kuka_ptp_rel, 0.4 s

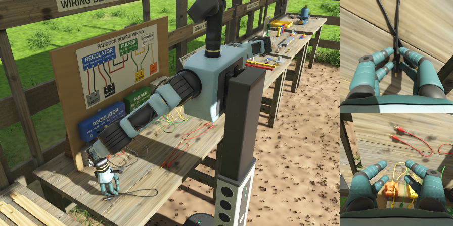R joints 90 110 -109 133 76 -72 -75, 297 -403 238, 7 2 -100, -18 98 1, 36, tips 19 -26 131, 19 26 131, -19 26 131, -19 -26 131. L joints 42 64 -86 84 82 -58 -44, 341 369 20, -20 -10 -98, -45 89 0, 9, tips 19 12 131, 19 -13 131, -19 -14 131, -19 14 131. Torso joints 857. Base. Camera -446 1030 992, 50 -72 -49, -83 -56 -2

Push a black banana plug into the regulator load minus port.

R: PTP_REL {A1 0.03, A2 -0.13, A3 0.02, A4 -0.04, A5 0.03, A6 -0.06, A7 0.08}
R: GRIP(36.0)
L: PTP_REL {A1 -0.07, A2 -0.45, A3 0.04, A4 -0.75, A5 0.14, A6 0.05, A7 -0.36}
L: GRIP(0.0)
L: SET_thumb({thumb_x 0.0, thumb_y -10.8, thumb_z -5.2})
L: SET_index({index_x 0.0, index_y 15.9, index_z -8.1})
L: SET_middle({middle_x 0.0, middle_y 15.7, middle_z -8.0})
L: SET_ring({ring_x 0.0, ring_y -15.4, ring_z -7.7})
